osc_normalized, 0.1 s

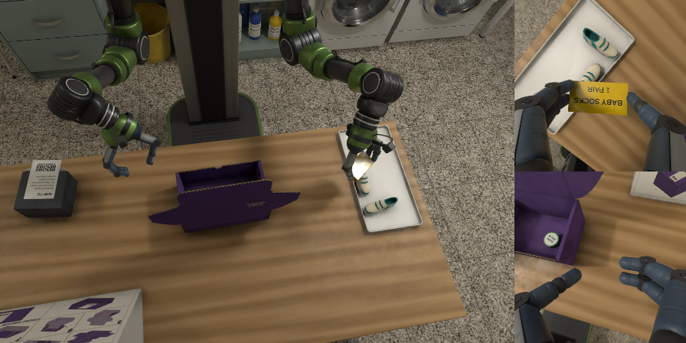R 532 -228 134, 57 17 -81, 31 -95 2, 48, tips 0 -33 129, 12 32 130, -12 32 131. L 598 363 126, 28 20 -94, 58 -82 0, 75, tips 0 45 145, 12 -44 146, -12 -49 146. Base. Camera 973 -38 1010, -41 12 -91, 16 98 6

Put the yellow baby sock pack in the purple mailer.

[0.000, 0.000, 0.000, 0.000, 0.000, 0.000, 0.24, 0.000, 0.000, 0.000, 0.000, 0.000, 0.000, 0.000, 0.000, 0.000, 0.015, -0.138, -0.001, 0.002, -0.001, -0.060, 0.05, 0.000, 0.000, 0.000, 0.000, 0.000, 0.000, 0.000, 0.000, 0.000, 0.000, 0.000, 0.000]
